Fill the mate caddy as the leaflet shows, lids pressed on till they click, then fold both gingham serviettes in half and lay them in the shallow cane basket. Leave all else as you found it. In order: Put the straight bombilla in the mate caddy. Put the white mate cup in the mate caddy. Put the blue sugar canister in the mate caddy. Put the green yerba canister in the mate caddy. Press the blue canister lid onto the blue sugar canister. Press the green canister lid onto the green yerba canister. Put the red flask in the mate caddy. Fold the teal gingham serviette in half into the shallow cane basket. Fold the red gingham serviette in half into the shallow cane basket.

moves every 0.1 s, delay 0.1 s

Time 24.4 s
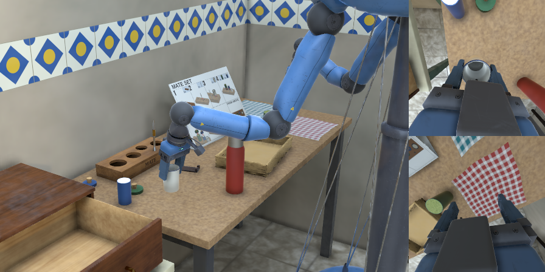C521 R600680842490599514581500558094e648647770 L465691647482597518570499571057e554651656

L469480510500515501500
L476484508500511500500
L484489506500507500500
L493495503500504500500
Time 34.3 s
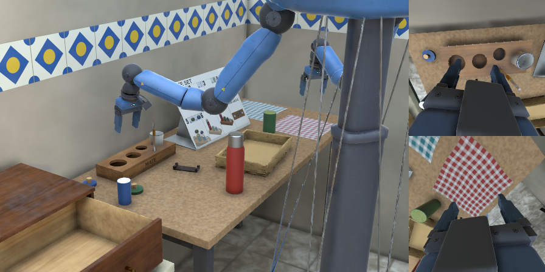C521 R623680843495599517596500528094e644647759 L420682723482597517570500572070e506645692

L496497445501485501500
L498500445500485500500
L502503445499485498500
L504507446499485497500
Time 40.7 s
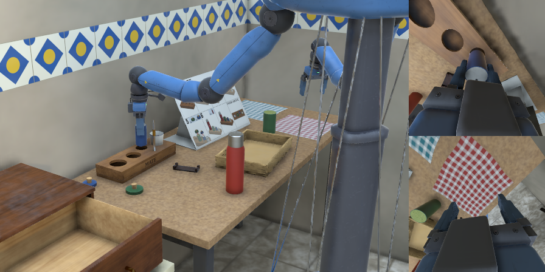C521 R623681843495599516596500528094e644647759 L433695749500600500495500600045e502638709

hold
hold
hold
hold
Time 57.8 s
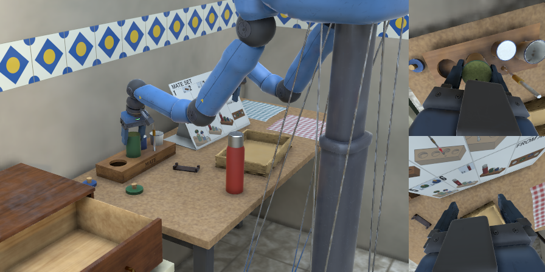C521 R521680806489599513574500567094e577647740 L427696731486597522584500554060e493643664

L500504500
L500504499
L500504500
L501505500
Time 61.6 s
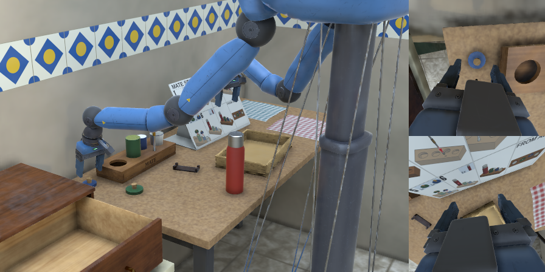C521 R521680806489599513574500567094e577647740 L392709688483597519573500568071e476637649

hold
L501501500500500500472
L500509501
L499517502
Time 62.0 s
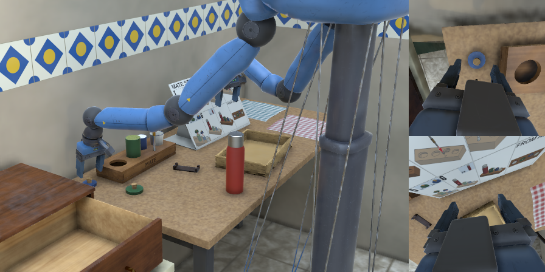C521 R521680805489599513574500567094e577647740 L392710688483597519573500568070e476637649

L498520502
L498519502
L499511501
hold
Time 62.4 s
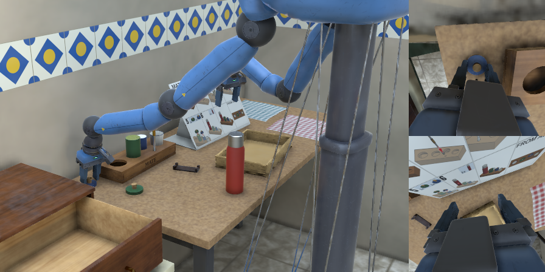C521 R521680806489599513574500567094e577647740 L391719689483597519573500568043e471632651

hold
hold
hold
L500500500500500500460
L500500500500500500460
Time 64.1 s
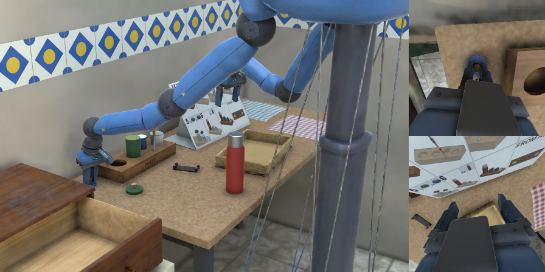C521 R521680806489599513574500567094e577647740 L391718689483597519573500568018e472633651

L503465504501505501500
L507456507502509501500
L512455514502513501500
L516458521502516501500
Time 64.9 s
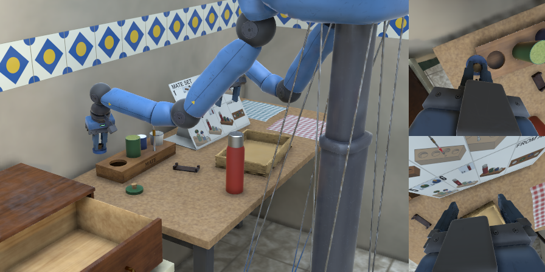C521 R521680806489599513574500567094e577647740 L402688702488595529591499541018e481640652

L530483542504518500500
L530485542504518500500
L529486543504517500500
L528489542503517500500
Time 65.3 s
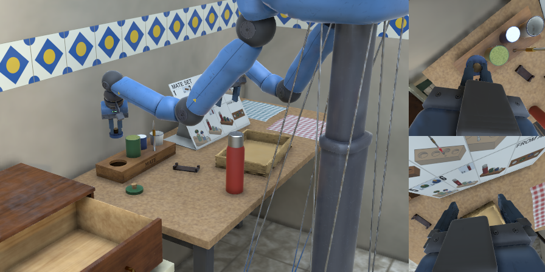C521 R521680806489599513574500567094e577647740 L415681721496593536599499514018e484640658

L528492541503518501500
L527496539504518500500
L523506534504517500500
L519517527504515500500
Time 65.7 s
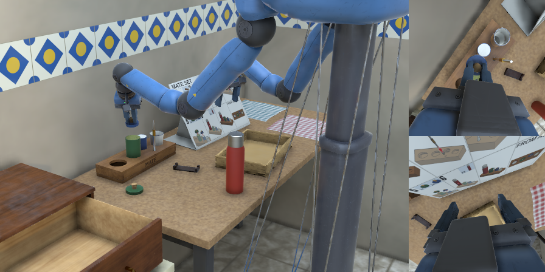C521 R521680806489599513574500567094e577647740 L427677739506591540599499487018e485637666

L511521517502510500500
L505520507501504500500
L501511501501501500500
hold
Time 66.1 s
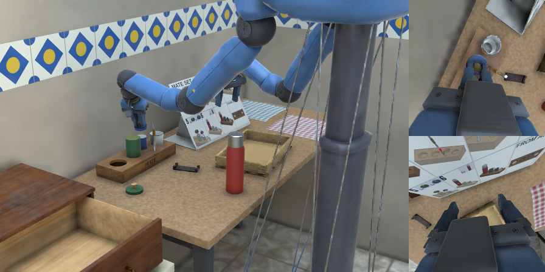C521 R521680806489599513574500567094e577647740 L433686748513590542596500471018e485635670

L500499499
hold
L500501500
L499507500
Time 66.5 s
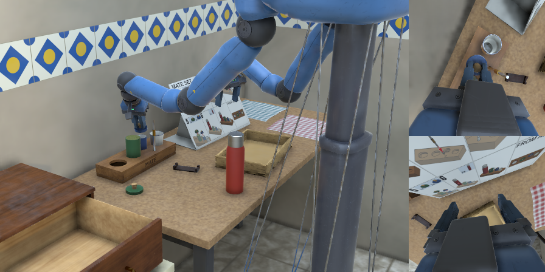C521 R521680805489599513574500567094e577647740 L433686748513590542596500471018e485635669

L498513499
L499514498
L500512499
L500508500
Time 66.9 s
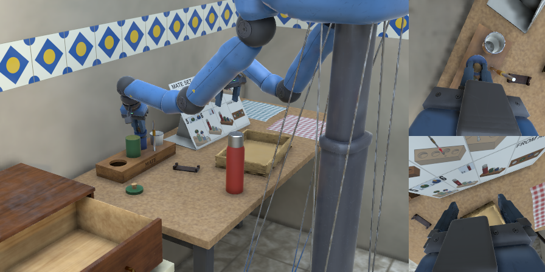C521 R521680806489599513574500567094e577647740 L433691747513590542596500471018e485635669

L500503501
L501500502
L502500504
L501501503
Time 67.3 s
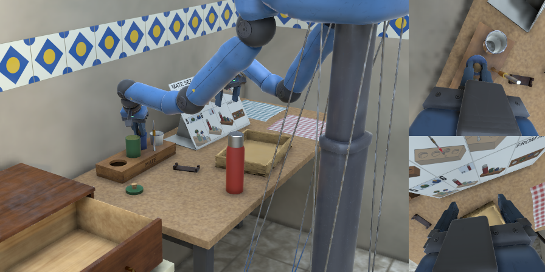C521 R521680806489599513574500567094e577647740 L433693748513590542596500471018e485634670

L500501501499500500500
L500502501495500501500
L501503501490500503500
L501503501487500504500
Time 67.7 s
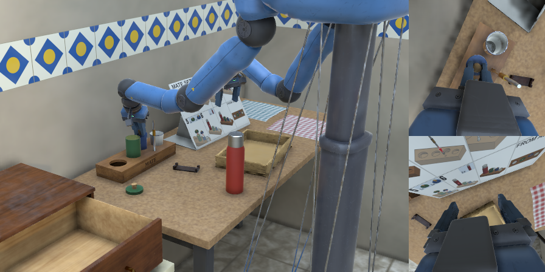C521 R521680805489599513574500567094e577647740 L433695749512592537596500471018e484632673

L501504501488500504500
L501505500493500502500
L500507499
L500510498499500500500
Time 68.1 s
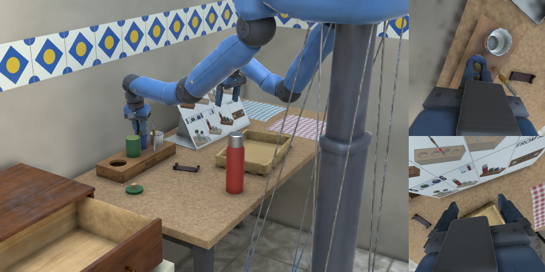C521 R521680806488599513574500567094e577647740 L433695749507597525596500471018e484628678

L501513498
hold
hold
L501515499
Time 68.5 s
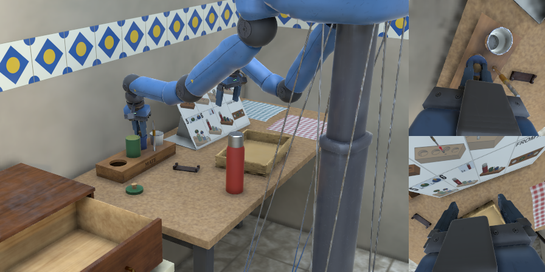C521 R522680805488598513574500567094e577647740 L433696749507597525596501471019e483627678

L501519499
L501521499
L501524499
L501525500
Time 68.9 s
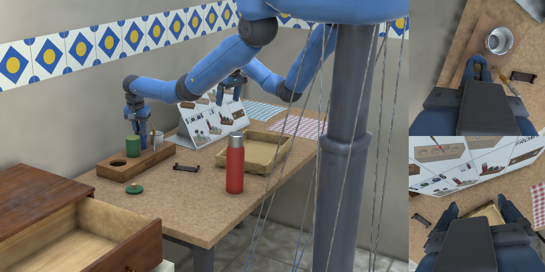C521 R522680805488598513574500567094e577647740 L433696749507597525596501471019e483626679

hold
hold
L501512499499500499524
L501502499
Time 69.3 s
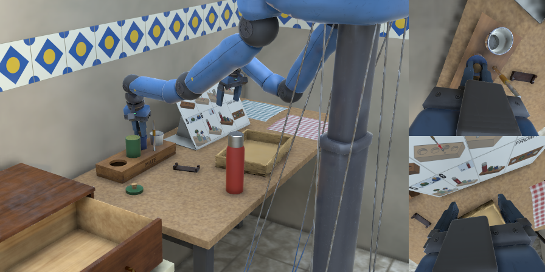C521 R522680805488598513574500567094e577647740 L433696749507597524596501471019e482626679

L501499500
L502498500
L502490497
L500479493501499500500
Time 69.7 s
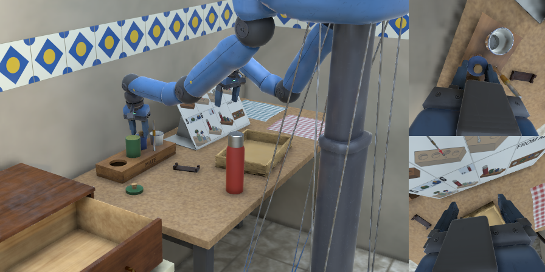C521 R521681806489599513574500567094e577647740 L433696749508597523596499471043e484628678

L497472483500494500500
L495471471499489500500
L496480459499486500500
L499491450498484500500
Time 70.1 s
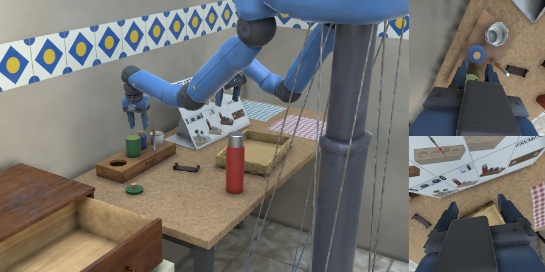C521 R522680806488599513574500567094e577647740 L432685741505597524598500480043e486634672

L502497446497484499500
L504500446497484499500
L505503446497484500500
L505506446496484499500
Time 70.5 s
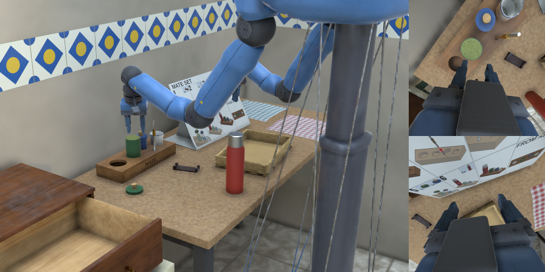C521 R521680805489599513574500567094e577647740 L432682719500598521600499504043e493645659

L504511447495483498500
L503518449495483499500
L503527453494484498500
L502534458493484497500
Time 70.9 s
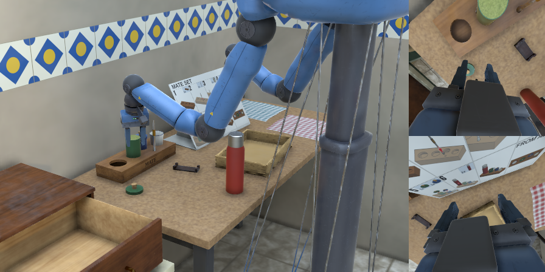C521 R521680806489599513574500567094e577647740 L434689693496599514595499532043e503653645

L500539465493485497500
L499540473493487497500
L499533482494491498500
L499524489496494499500
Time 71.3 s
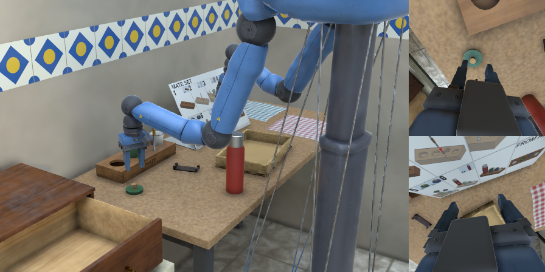C521 R521680805488599513574500567094e577647740 L434704680499600504587499550043e505654642

L500512495
hold
hold
L500500500
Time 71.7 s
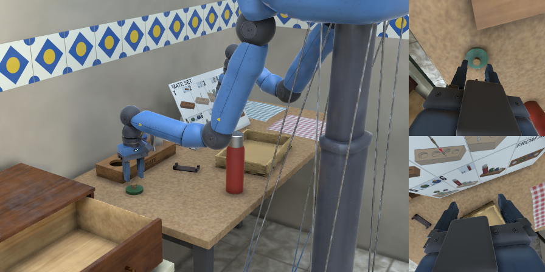C521 R521680806489599513574500567094e577647740 L434710677500600500584500555043e505654641

L500502500
L500509500
L500516500
L500520500
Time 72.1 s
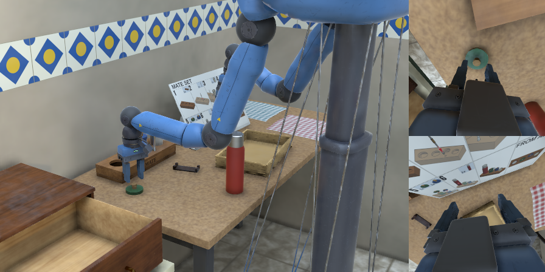C521 R521680806489599513574500567094e577647740 L434712677500600500584500555043e505654641

L500519500
L501511500
hold
hold
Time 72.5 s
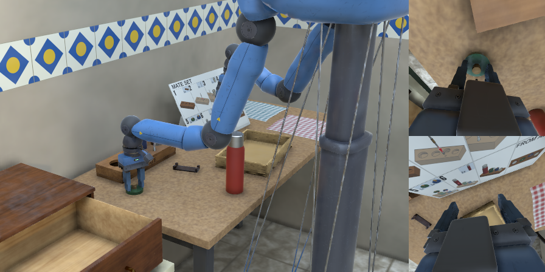C521 R521680806489599513574500567094e577647740 L434719677500600500584500555043e505654641

hold
L500500500500500500460
L500500500500500500460
L500499500500500500460
L500499500
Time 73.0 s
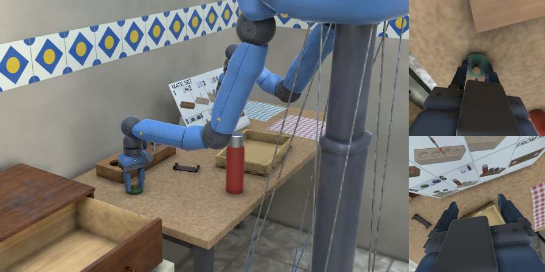C521 R521680806489599513574500567094e577647740 L434719677500600500584500555035e505654641

L500500500500500500466
hold
hold
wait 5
L500490500
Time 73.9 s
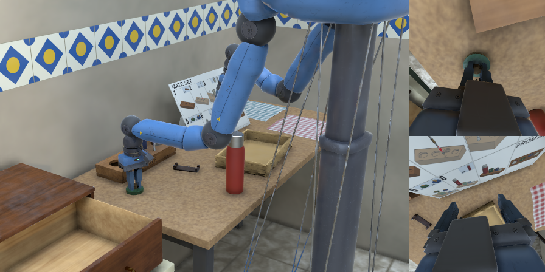C521 R521680806489599513574500567094e577647740 L434719677500600500584500555019e505654641

L500479502500499500500
L501469511502498501500
L503461520503497502500
L504457526504495503500
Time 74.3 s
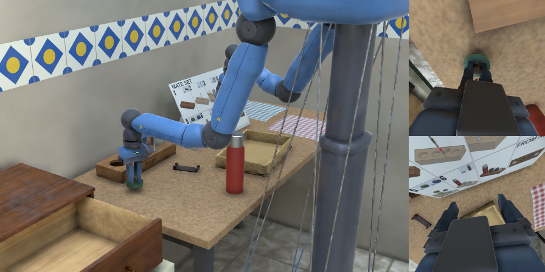C521 R521680805489599513574500567094e577647740 L434709680498600502583500556019e506654642

L504458530506494504500
L503459532506494505500
L502460534506494504500
L500465538506494504500
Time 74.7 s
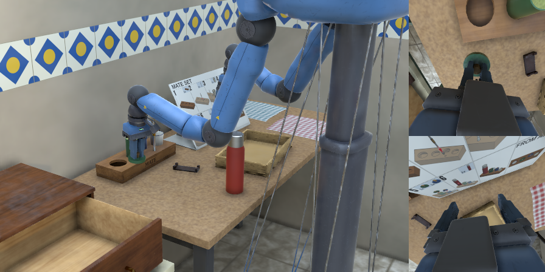C521 R521680806489599513574500567094e577647740 L436690694491599510577501564019e505653647

L497472542505495503500
L492484546503497502500
L487496548
L485495546
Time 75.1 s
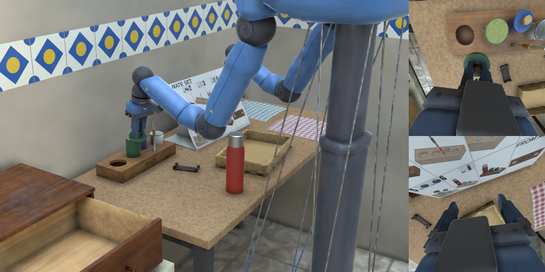C521 R521680805489599513574500567094e577647740 L434680711487598515573500568019e500650654

L485490541
L489499527501500501500
L495510513
L498509504
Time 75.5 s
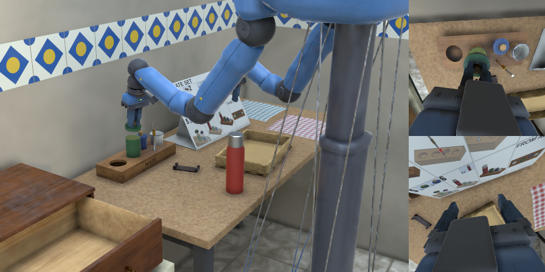C521 R521681806489599513574500567094e577647740 L428679728486598515573500569019e492641666

hold
hold
hold
L501507498
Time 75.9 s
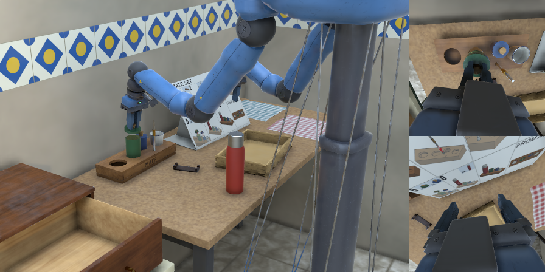C521 R521680805489599513574500567094e577647740 L428681729486598515573500569019e492641666

L502514497
L502515498
L501511499
L500507500
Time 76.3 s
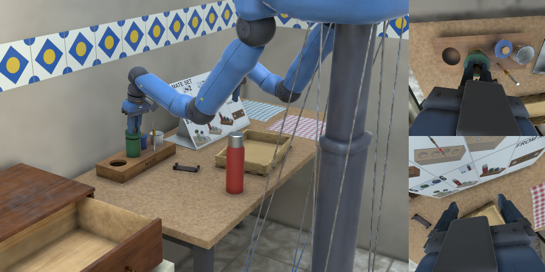C521 R521680806489599513574500567094e577647740 L428686729486598515573500568019e493642665

L500504500
L498501502
L497500503
L498500502
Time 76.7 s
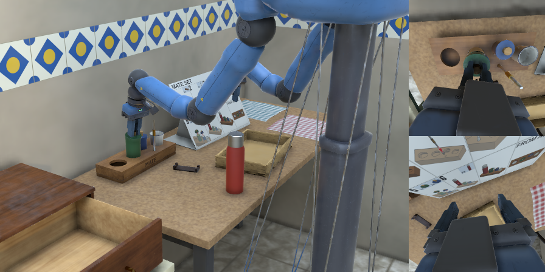C521 R521680806489599513574500567094e577647740 L428688729486598515573500568019e493642665

L499501501499500500500
L499502501496500496500
L500503501492500492500
L500504500490500491500
